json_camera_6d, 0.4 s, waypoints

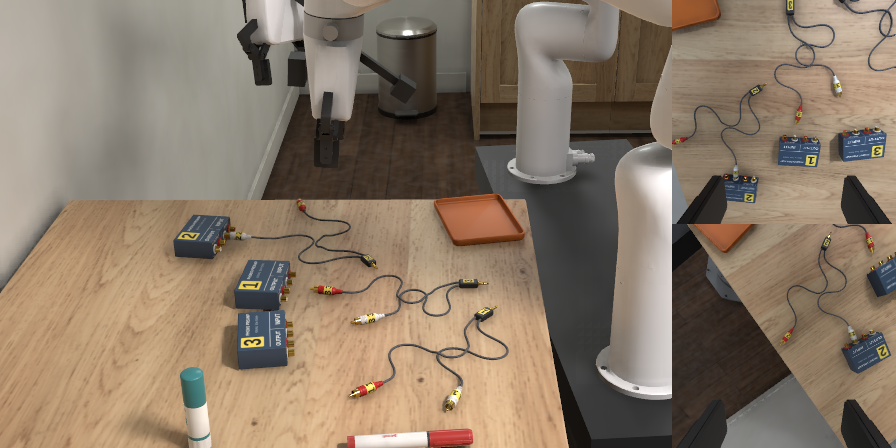R -82 -238 1653, 12 96 25, -64 26 -73, 89. L -8 -105 1382, -3 90 44, -8 44 -89, 89. Camera 718, -4 -90 -44
{"right": {"position": [-0.082, -0.238, 1.653], "rotation": [0.763, 0.073, -0.642, -0.636, 0.262, -0.726], "gripper": 0.089}, "left": {"position": [-0.008, -0.105, 1.382], "rotation": [0.996, 0.065, -0.055, -0.078, 0.440, -0.895], "gripper": 0.089}}

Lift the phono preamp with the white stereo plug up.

{"right": {"position": [-0.133, -0.188, 1.641], "rotation": [0.406, 0.072, -0.911, -0.911, 0.113, -0.397], "gripper": 0.089}, "left": {"position": [-0.032, -0.102, 1.417], "rotation": [0.984, 0.154, -0.087, -0.147, 0.442, -0.885], "gripper": 0.089}}
